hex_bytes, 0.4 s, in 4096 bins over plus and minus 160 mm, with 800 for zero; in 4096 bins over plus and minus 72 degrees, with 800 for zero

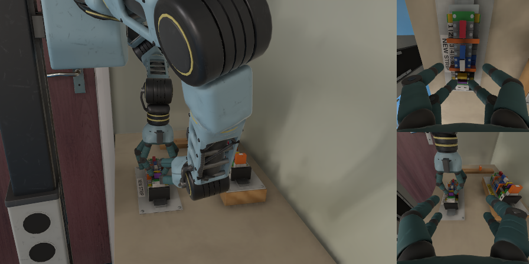R -22 388 711, -20 40 89, 98 0 22, 81, tips 19 -49 131, 19 49 131, -19 49 131, -19 -49 132. L -103 467 853, -3 100 -4, 98 4 22, 68, tips 18 42 131, 19 -42 132, -19 -19 133, -19 18 132. Base. Camera 542, 1 39 92, 100 -3 0

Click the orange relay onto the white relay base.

80080080080080080045B800800800800800800800800800800800800B2FA237018008119C18888007C38008008358008007317E38008CC7F4800800800
